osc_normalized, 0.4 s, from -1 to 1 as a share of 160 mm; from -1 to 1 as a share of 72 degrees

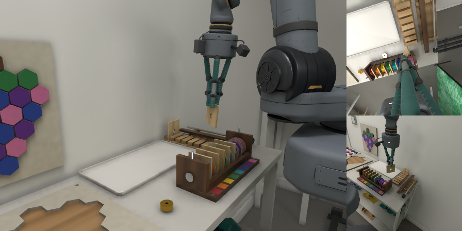R 417 -36 175, 8 0 -100, 46 -89 3, 10. Base. Camera 53 609 308, 61 -76 -23, -78 -63 0

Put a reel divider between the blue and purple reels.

[-0.387, 0.126, -0.083, -0.017, 0.031, 0.351, 0.91, 0.000, 0.000, 0.000]
